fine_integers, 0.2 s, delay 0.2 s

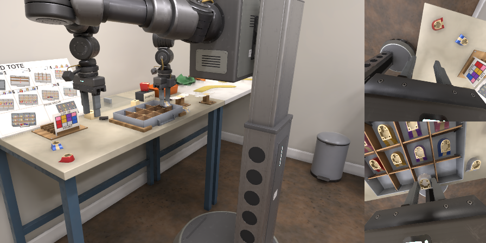R 384 0 88, 0 0 -100, -1 -100 0, 31. L 349 434 152, 0 0 -100, 100 -1 0, 46. Base. Camera -394 970 425, 54 -77 -33, -82 -57 1
38363,-48,8775,-31405,150,-67,3130,34897,43433,15184,-22336,-22080,1,4590,0,0,0

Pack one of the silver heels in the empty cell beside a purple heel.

38560,33,4798,-31407,151,-61,2539,34915,43438,15180,-22334,-22080,3,4590,-18,0,1
